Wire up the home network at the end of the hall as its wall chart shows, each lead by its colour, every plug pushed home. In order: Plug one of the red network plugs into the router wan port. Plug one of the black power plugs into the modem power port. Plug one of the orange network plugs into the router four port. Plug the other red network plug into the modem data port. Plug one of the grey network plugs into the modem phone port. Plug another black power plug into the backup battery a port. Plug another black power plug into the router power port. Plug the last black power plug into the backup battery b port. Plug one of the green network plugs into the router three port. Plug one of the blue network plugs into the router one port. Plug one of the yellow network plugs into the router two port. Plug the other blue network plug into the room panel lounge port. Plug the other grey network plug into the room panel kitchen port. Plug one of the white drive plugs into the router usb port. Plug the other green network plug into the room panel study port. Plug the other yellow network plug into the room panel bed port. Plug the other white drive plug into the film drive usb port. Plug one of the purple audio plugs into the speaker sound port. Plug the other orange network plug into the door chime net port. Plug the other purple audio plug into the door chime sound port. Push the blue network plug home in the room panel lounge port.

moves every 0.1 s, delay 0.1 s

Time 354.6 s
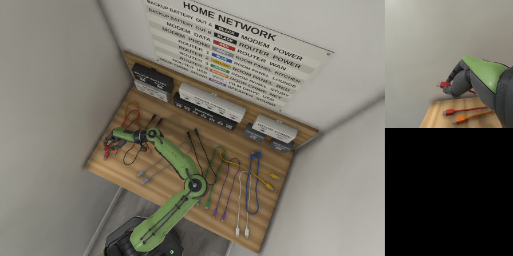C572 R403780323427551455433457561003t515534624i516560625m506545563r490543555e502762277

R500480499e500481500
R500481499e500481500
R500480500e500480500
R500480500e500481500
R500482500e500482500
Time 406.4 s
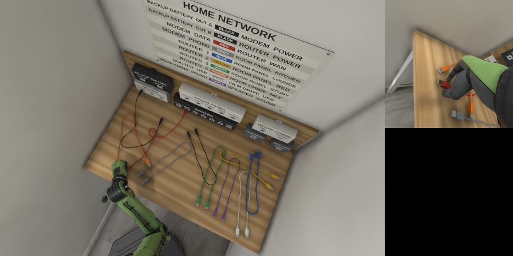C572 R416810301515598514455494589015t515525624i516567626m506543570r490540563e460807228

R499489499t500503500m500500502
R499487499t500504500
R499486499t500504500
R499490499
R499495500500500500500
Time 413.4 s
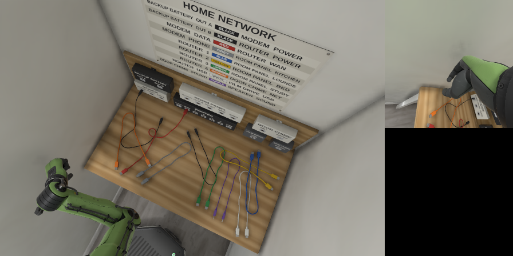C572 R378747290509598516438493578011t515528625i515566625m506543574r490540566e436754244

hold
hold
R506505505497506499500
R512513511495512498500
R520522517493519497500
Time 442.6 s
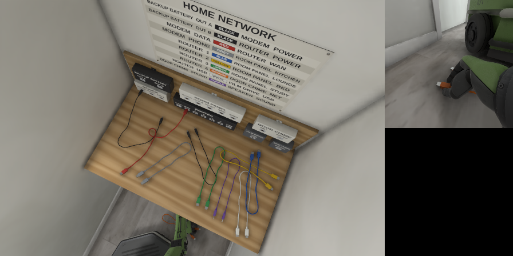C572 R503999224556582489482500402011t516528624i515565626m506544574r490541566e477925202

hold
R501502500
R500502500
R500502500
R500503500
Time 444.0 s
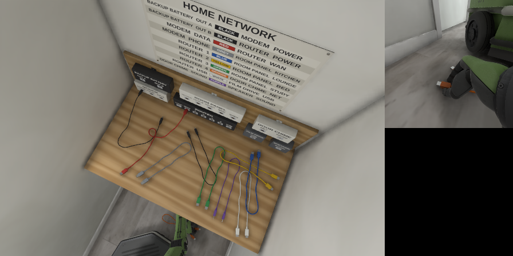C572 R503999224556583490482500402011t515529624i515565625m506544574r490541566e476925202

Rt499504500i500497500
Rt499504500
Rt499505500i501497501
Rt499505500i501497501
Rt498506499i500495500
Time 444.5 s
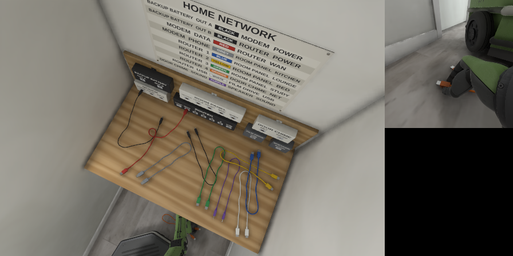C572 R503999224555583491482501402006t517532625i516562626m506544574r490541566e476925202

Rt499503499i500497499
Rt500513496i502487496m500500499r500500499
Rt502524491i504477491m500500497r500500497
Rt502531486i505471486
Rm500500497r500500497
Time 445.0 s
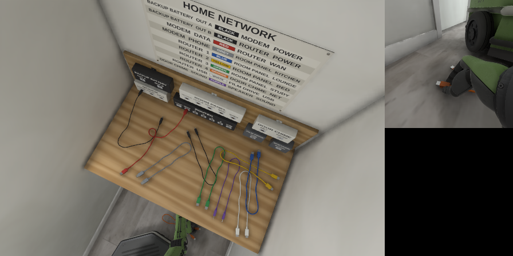C572 R503999224555583491482501402003t517534625i518559626m506544572r490541564e476925202

R500501499499500500500t502531486m500500497r500500497
Rm500500497
Rm500500497r500500497
hold
R500500499t503530487m500500497r500501497
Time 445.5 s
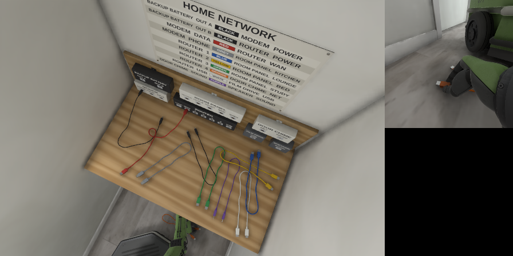C572 R503999224555583490482500402002t517535624i517559625m506544568r490541560e476925203

R500499499
R500495500m500500497r500501498e500495500
R500491500t502523491i503479491m500500497r500501498e500490501
R500487500t501515495i501487495e500485501
R500484500m500501498r500501499e500483501
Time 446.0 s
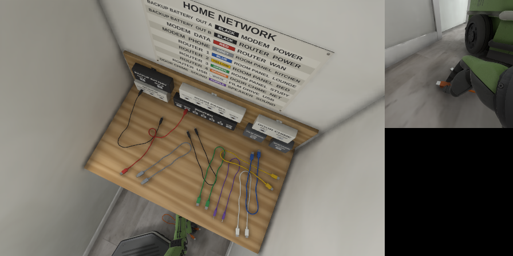C572 R503999224555583490482500402002t516534624i516559625m506544564r490542556e476923202

R500481501t501514495e500480500
R500478500e501480498
R501474500e502480495
R501474499e502479495
R500476500e501479498
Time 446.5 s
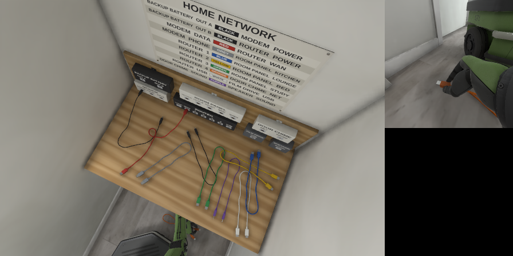C572 R503997224555583490483500402003t516534624i516560625m506545562r490543556e477913202

R500478500e500479500
R500478500e500479499
R500478500e500479499
R500480500e500479501
R500479500e500479500
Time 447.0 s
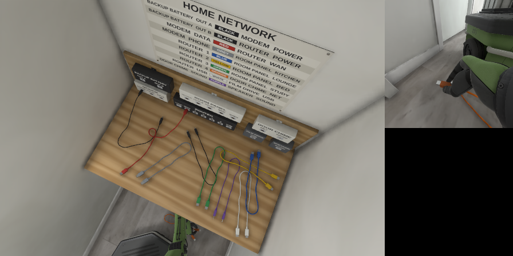C572 R503984224556583490483500402003t516534624i516560625m506545562r490543556e477900201

R500478500e501479499
R501478500e500479500
R501478500e500479500
R500479500e500478500
R500478500e500479499
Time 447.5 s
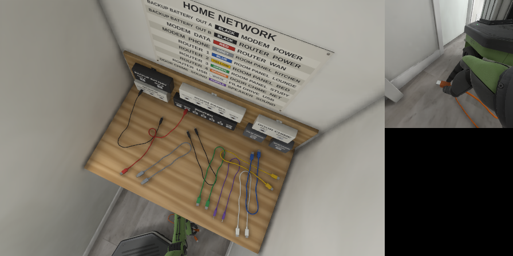C572 R503974224556583490483500402003t516534624i516560625m506545562r490543556e477890201

R500478500e500479499
R500479500e500479500
R500480500e500479501
R500478500e500479499
R500478500e500478500
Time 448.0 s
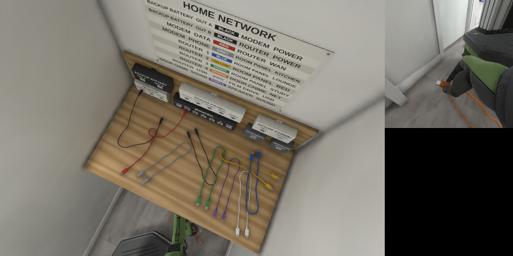C572 R503961224555583490483500402003t516534624i516560625m506545562r490543556e477877201

R500478500e500478500
R500477500e500478499
R500477499e501478498
R500477500e500478499
R500478500e500478500
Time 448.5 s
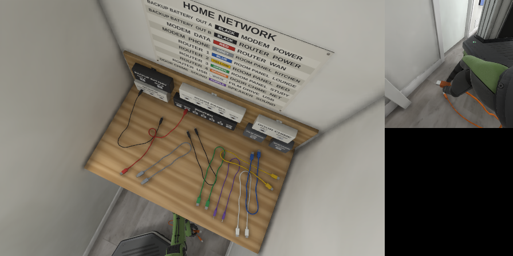C572 R503949224556583490483500402003t516534624i516560625m506545562r490543556e477865201

R500478500e500478500
R500477500e500478499
R500477500e500478499
R501478500e500478500
R501479500e500478501
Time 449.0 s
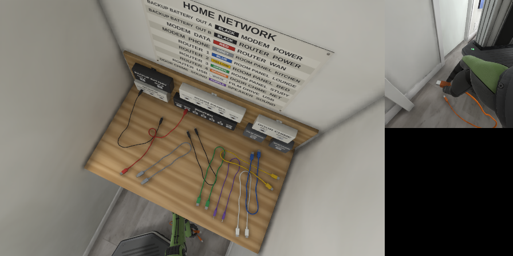C572 R503938224556583490483500402003t516534624i516560625m506545562r490543556e477855201

R500478500e500478500
R500477500e500478499
R500478500e500478500
R500480500e499478502
R500483500e498478504
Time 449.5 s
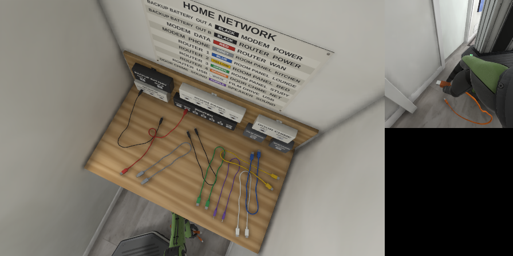C572 R503926224555583490483500402003t516534624i516560625m506545562r490543556e477841202

R500487500e498481504
R500491500e499488502
R499494500e500494500
hold
hold
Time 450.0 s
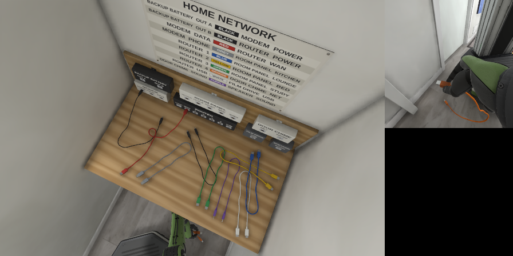C572 R503922224555583490482500402003t516534624i516560625m506545562r490543556e476835203

hold
hold
R497499502503502498500
R493498504506505495500
R489497506509509492500
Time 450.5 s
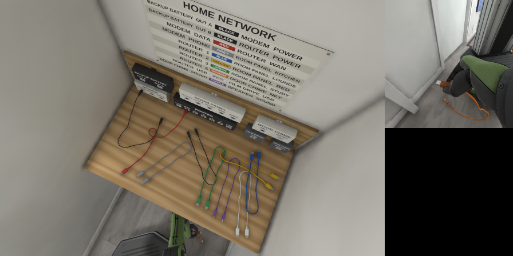C572 R502921225557581491479505402003t516534624i516560625m506545562r490543556e476836202

R486496507512512490500
R481494507515516488500
R477493507518520486500
R475493506520523486500
R475493505520524487500
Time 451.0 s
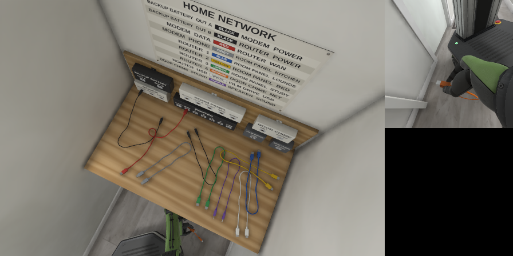C572 R494918228571570493458534416003t516534624i516560625m506545562r490543556e474837198

R475492503519525488500
R476492501518526489500t501517495i503482494
R476492500518527490500t502520493i504479492
R477492500518527491500t501517494i503482493
R478491499517528492500t502520493i503480492
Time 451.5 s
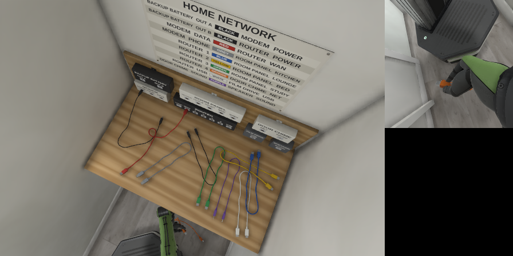C572 R480913229578559478437570465003t516534624i517560626m506545562r490543556e470839188

R478491499516529493500t502523491i503477490
R479491499516529494500t503526490i505475489
R480491499515529495500t503518494i502481493
R481491498514530495500t504515495i501484494
R482490499514530496500t503514496i502486495
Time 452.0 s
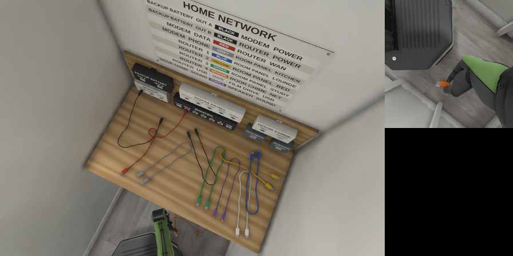C572 R470909227568560457440579515003t515535624i516560626m506545562r490543556e469839182

R484490499514530497500
R485489500514531498500
R487488501513531498500t503515495
R488488501512531499500
R490488502512532499500
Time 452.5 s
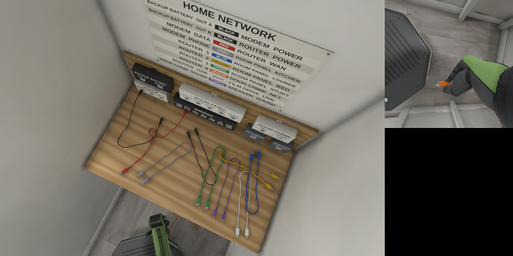C572 R461903227542570442466571561003t516534625i516560626m506545562r490543556e470839174

R491487503511532500500
R494486504511532500500
R496485504511531501500
R498484504511531501500
R499484505510532502500
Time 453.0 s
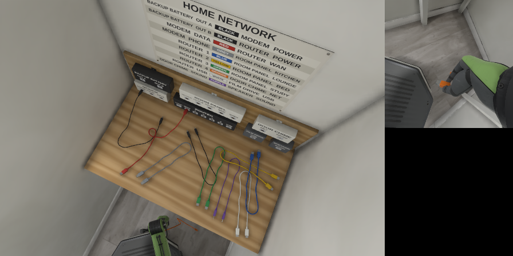C572 R455895229503583445514554583003t517534625i516560626m506545562r490543556e474837165

R502483506510533502500
R505482506510532502500t501514496
R508481506510532502500
R509481506510532503500
R512480507510532503500
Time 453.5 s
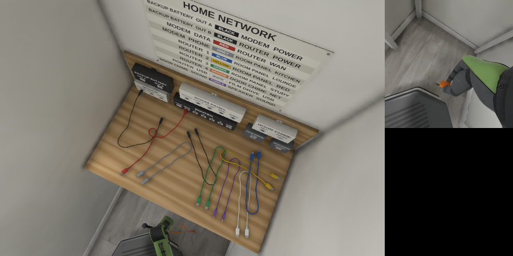C572 R457886233472591469558541570003t517534625i516560626m506545562r490543556e481834160

R515479506509532503500
R519478507509532502500
R522477507510532502500
R525476507511532501500t501516495i503484494m500500501
R528475506510531501500
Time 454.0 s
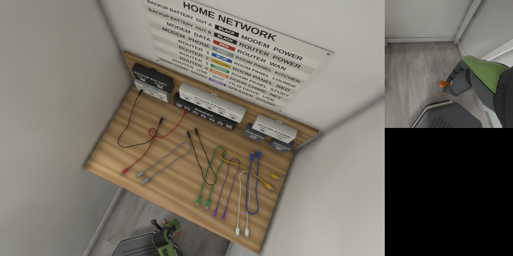C572 R467874238461592507588535533003t517534625i516560626m506545562r490543556e495829159

R527476506510528500500t501519493i503481493
R525480505509523499500t501522492i503478491
R515488503505514499500t501520492i503480492
Rt501514495i503485495
R501499501
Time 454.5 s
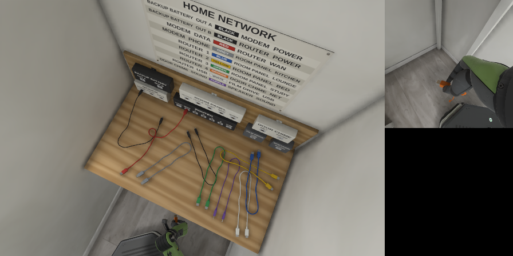C572 R476866241467590530594532506003t517534625i515560626m506545563r490543556e505823161

hold
hold
R500498500
R499494500e500493499
R499489500e500487499
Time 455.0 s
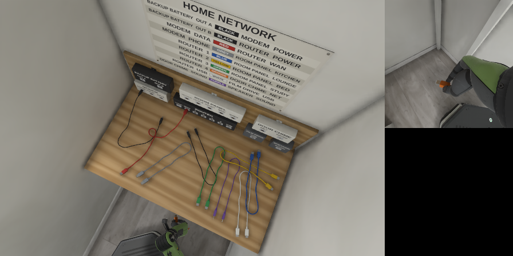C572 R477865241468590530595532506003t516534625i516560626m506545563r490543556e505823162

R500484500e500482499
R500480500e501480500
R500476500e501478500
R500473500e501478501
R500472500e501477501
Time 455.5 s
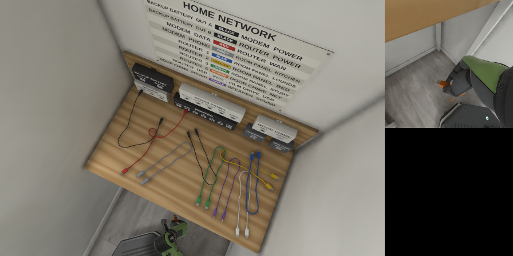C572 R476855241468590530595532506003t516534625i516560626m506545563r490543556e505814162

R500475500e501477500
R500477500e501477500
R500478500e500477500
R500477500e500477500
R500475500e501477500
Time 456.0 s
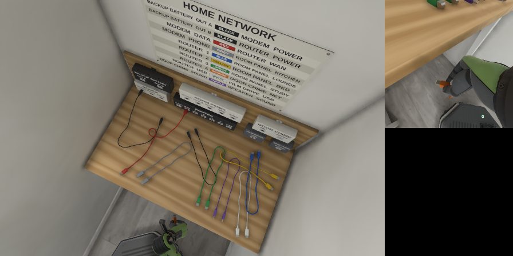C572 R476841241468590530595532506003t516534625i516560626m506545563r490543556e505799162

R500475500e501477500
R500477500e501477500
R500477500e500477500
R500477500e500477500
R500478500e500477500
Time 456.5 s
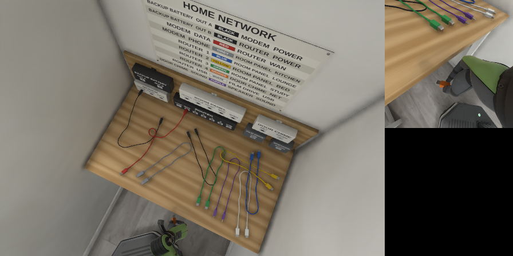C572 R476829241468590530595532506003t516534625i516560626m506545563r490543556e505789162

R500477501e501477500
R500476500e501477500
R500476500e501477500
R500477500e501477500
R500477500e501477500
